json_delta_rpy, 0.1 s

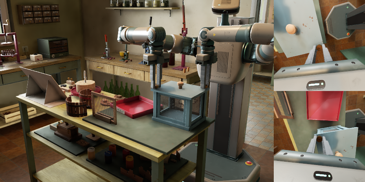R 575 -117 206, 0 0 -100, -95 30 0, 24. L 419 79 205, 0 0 -100, -100 9 0, 26. Base. Camera 1662 681 611, -72 -62 -31, -65 76 -1

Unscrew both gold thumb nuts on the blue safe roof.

{"right": {"rotation": {"roll": 0.1, "pitch": -0.1, "yaw": 11.0}, "grip": 0.12}, "left": {"rotation": {"roll": 0.0, "pitch": 0.0, "yaw": 11.3}, "grip": 0.12}}
